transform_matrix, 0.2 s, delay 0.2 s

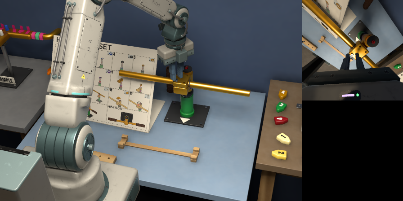R 577 -120 1013, 1 -1 -100, 75 -66 1, 17. Base. Camera -553 -461 1860, 73 28 -63, 31 -95 -6
matrix: 0.657 0.754 0.006 0.577 0.754 -0.657 -0.005 -0.120 0.000 0.008 -1.000 1.013; gripper: 0.017
base: 0.000 0.000 0.000

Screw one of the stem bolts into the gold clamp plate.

matrix: -0.225 0.974 0.003 0.576 0.974 0.225 -0.006 -0.120 -0.006 0.001 -1.000 1.012
